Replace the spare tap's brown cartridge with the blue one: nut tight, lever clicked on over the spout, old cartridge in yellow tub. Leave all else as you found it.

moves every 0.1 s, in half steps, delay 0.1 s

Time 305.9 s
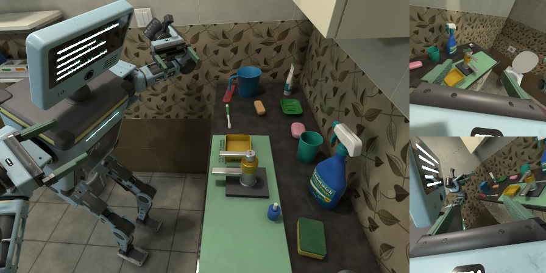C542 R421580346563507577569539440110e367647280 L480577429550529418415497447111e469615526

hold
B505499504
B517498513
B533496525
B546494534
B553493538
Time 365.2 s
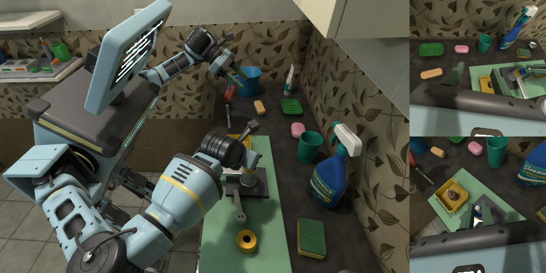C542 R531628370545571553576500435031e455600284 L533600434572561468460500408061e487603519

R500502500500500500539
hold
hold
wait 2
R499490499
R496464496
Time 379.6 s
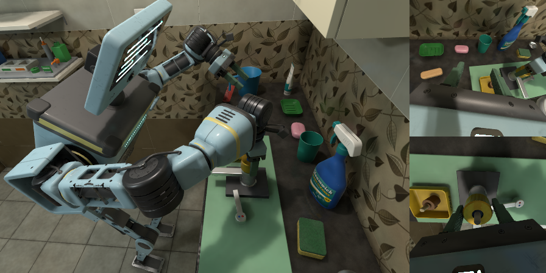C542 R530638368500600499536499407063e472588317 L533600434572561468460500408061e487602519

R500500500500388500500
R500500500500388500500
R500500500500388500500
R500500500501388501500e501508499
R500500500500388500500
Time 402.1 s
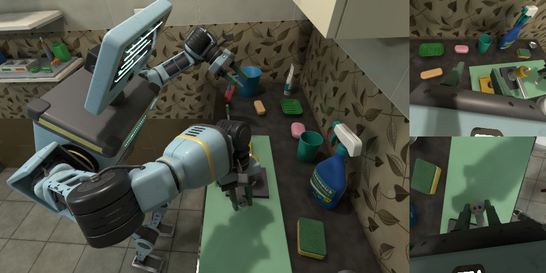C542 R521635334515594468409501460032e456574298 L533600434572561468460500408061e487603519

R508432517499452499500e488498487
R509440527499452499500e497506491
R513454540499450499500e503498506
R518464554499450499500e508492517
R520476569499450499500e516494526
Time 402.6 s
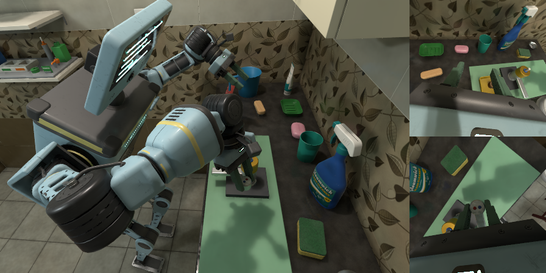C542 R523619341528593477436501423032e455573298 L533600434572561468460500408061e487603519

R522486580500448500500e521498532
R522492583500450500500
R521492584500452497500
R519498570500458497500
R512512551500468500500
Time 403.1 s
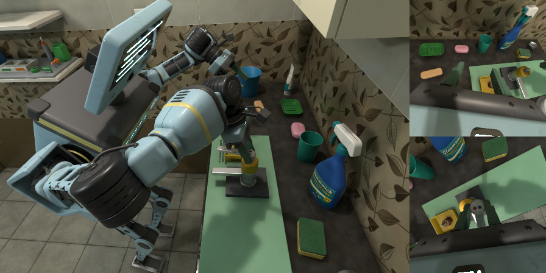C542 R529616360536593490473500404032e461573306 L533600434572561468460500408061e487603519

R507522529500482500500
R504528513501492499500
R501524504
hold
hold
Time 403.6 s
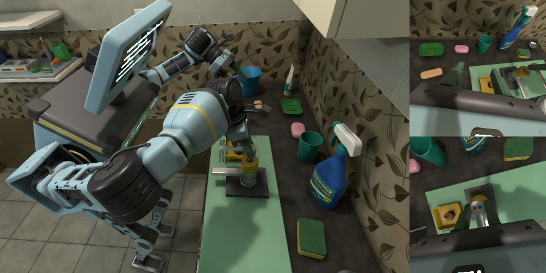C542 R531621368538593496489500401032e464577309 L533600434572561468460500408061e487603519

R499500501
R497508500
R499516499499500501500
R501520499
R500520500
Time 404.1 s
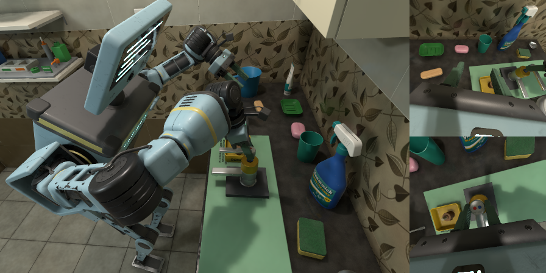C542 R530624368537593496489500401032e465578308 L533600434572561468460500408061e487603519

R499522501
R500520500
R499520501
R499528501
hold
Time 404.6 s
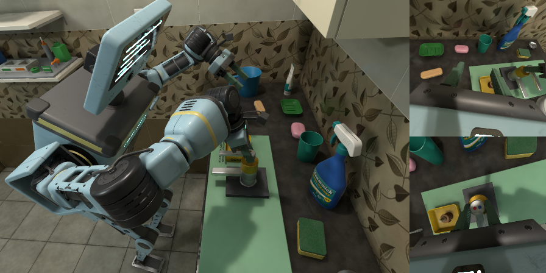C542 R530627368539592495489500401032e465579308 L533599434572561468460500408061e487602519

R499526501
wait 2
R499518501
R500510503
R500502503
R500496503
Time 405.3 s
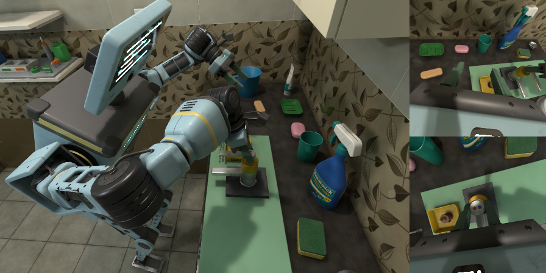C542 R530627368538593495488500401032e465579308 L533600434572561468460500408061e487603519

hold
hold
R500500500
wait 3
R500500500500500500529
hold
